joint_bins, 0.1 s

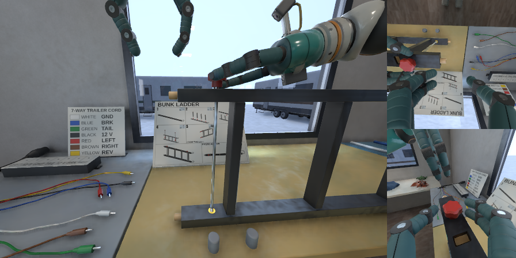R joints 68 74 -52 116 139 -28 37, 458 -49 331, 19 94 -27, 98 -20 -1, 49, tips 0 -33 146, 12 32 146, -12 33 146. L joints 113 50 -62 101 99 -102 -9, 452 64 380, 24 0 -97, -6 100 -2, 56, tips 0 37 146, 12 -35 146, -12 -36 146. Torso joints 472. Base. Head 0 14. Camera 201 0 295, 97 0 -24, 0 -100 0

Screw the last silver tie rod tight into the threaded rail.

130 133 131 128 131 123 130 112 128 127 128 128 130 128 128 129 128 128 128 128 128 128 128 128 115 128 128 128 128 128 128 128 128 128 128 128 128 128 128 128
